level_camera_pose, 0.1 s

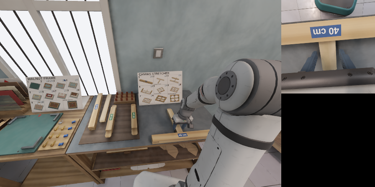R 267 586 385, 0 100 0, -100 0 -10, 55. Base. Camera 618, 0 60 80, 100 0 0
R567646346500600500400500490055 B500500500

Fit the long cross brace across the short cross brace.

R566638346500600500401500488055
